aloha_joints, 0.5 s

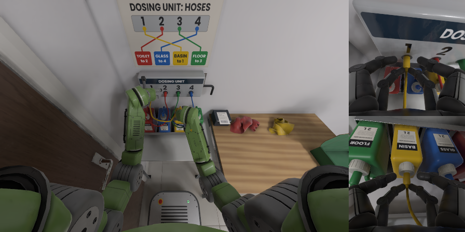R joints -21 -2 28 99 139 105 68, 586 -46 240, 63 8 -77, -12 99 1, 37, tips 18 -27 131, 18 27 131, -18 11 146, -18 -11 146. L joints -8 -9 59 86 145 99 -111, 641 136 378, 79 -4 -61, 1 -100 7, 37, tips 18 26 131, 18 -26 131, -18 -11 148, -18 10 148. Torso joints 744. Base. Head 0 52. Camera 106 0 844, 62 0 -79, 0 -100 0
[-0.143, -0.165, 1.022, 1.496, 2.536, 1.725, -1.942, 0.29, 0.018, 0.026, 0.131, 0.018, -0.026, 0.131, -0.018, -0.011, 0.148, -0.018, 0.010, 0.148, -0.359, -0.033, 0.497, 1.723, 2.419, 1.832, 1.189, 0.30, 0.018, -0.027, 0.131, 0.018, 0.027, 0.131, -0.018, 0.011, 0.146, -0.018, -0.011, 0.146, 0.744, 0.000, 0.000, 0.000, -0.001, 0.906]

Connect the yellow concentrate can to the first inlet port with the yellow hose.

[-0.147, -0.179, 1.020, 1.511, 2.536, 1.716, -1.936, 0.29, 0.018, 0.026, 0.131, 0.018, -0.026, 0.131, -0.018, -0.002, 0.142, -0.018, 0.005, 0.143, -0.359, -0.035, 0.506, 1.727, 2.412, 1.850, 1.179, 0.29, 0.018, -0.026, 0.131, 0.018, 0.026, 0.131, -0.018, 0.001, 0.143, -0.018, 0.004, 0.141, 0.744, 0.000, 0.000, 0.000, 0.000, 0.906]
